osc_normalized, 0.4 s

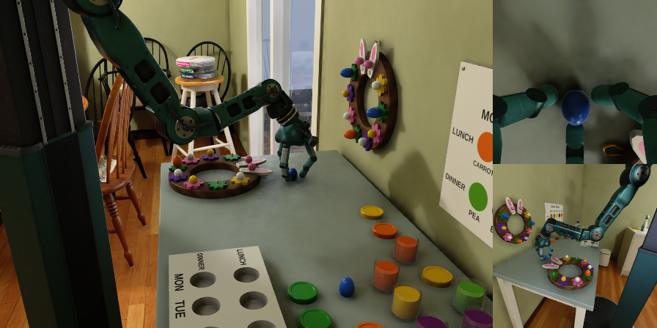R 393 368 21, 1 0 -100, -93 -36 -1, 37, tips 0 -27 152, 23 13 152, -23 13 152. Base. Camera 713 -779 521, -35 86 -37, 93 36 -2

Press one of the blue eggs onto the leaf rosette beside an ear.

[0.000, 0.000, 0.000, 0.000, 0.000, 0.000, 0.66, 0.000, 0.043, 0.000, -0.042, -0.025, 0.000, 0.036, -0.018, -0.001, 0.000, 0.000, 0.000]
